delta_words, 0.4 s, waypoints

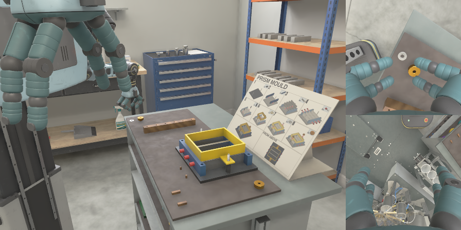R -113 84 288, 0 100 0, 46 0 89, 112, tips 19 -66 131, 19 66 131, -19 66 131, -19 -66 131. L -234 472 1282, -6 100 6, 69 0 73, 30, tips 18 23 109, 19 -23 109, -19 -23 109, -19 23 109. Base. Camera 539, -1 37 93, 100 3 0

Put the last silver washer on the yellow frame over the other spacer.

R right 1 tipaway 0 L left 15 down 43 away 11 tipaway 1 ccw 2 tipleft 1 close 1t500499500i500500500m500500500r500500500 B500500500
